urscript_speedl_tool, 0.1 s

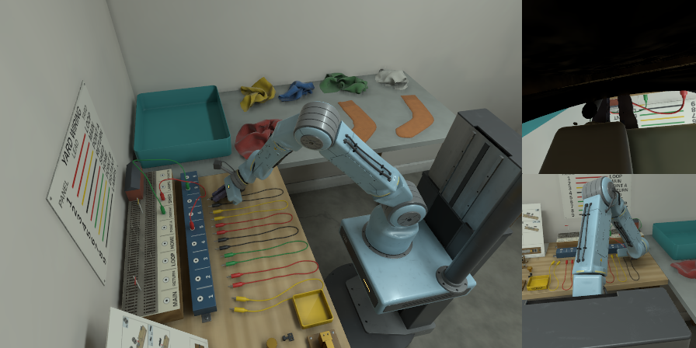R -153 850 780, -80 57 -18, 22 0 -98, 10. Base. Camera 865, 0 69 72, 100 0 0

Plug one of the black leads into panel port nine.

speedl(in_tool([-0.008, -0.004, -0.001, 0.00, 0.00, 0.00]), a=5)
rq_move(255)
set_base([0.000, 0.000, 0.00])
